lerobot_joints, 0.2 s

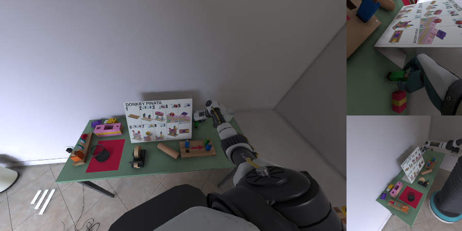R joints 29 34 54 66 -67 -96, 530 -462 71, 30 -16 -94, 47 88 0, 20, tips 15 22 124, 15 71 125, 7 43 73, -10 40 66, -22 39 60. Torso joints 445. Base. Head -25 46. Camera 65 -39 769, 63 -29 -72, -42 -91 0
{"j1.pos": 29.2, "j2.pos": 34.1, "j3.pos": 54.1, "j4.pos": 66.1, "j5.pos": -67.0, "j6.pos": -95.9, "grip.pos": 21, "thumb_x.pos": 14.7, "thumb_y.pos": 22.1, "thumb_z.pos": 124.3, "index_x.pos": 15.1, "index_y.pos": 71.4, "index_z.pos": 125.5, "middle_x.pos": 6.5, "middle_y.pos": 43.0, "middle_z.pos": 73.4, "ring_x.pos": -9.9, "ring_y.pos": 40.3, "ring_z.pos": 66.2, "little_x.pos": -21.5, "little_y.pos": 39.2, "little_z.pos": 59.8, "t1.pos": 445.5, "forward.pos": 0.0, "left.pos": 0.0, "turn_left.pos": 0.0, "pan.pos": -24.9, "tilt.pos": 46.0}

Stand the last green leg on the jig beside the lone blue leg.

{"j1.pos": 29.2, "j2.pos": 34.0, "j3.pos": 53.9, "j4.pos": 66.1, "j5.pos": -67.0, "j6.pos": -96.0, "grip.pos": 14, "thumb_x.pos": 14.7, "thumb_y.pos": 26.2, "thumb_z.pos": 124.3, "index_x.pos": 15.1, "index_y.pos": 67.1, "index_z.pos": 125.4, "middle_x.pos": 6.5, "middle_y.pos": 43.2, "middle_z.pos": 74.1, "ring_x.pos": -9.9, "ring_y.pos": 40.3, "ring_z.pos": 66.3, "little_x.pos": -21.6, "little_y.pos": 39.2, "little_z.pos": 59.3, "t1.pos": 445.4, "forward.pos": 0.0, "left.pos": 0.0, "turn_left.pos": 0.0, "pan.pos": -24.9, "tilt.pos": 46.0}
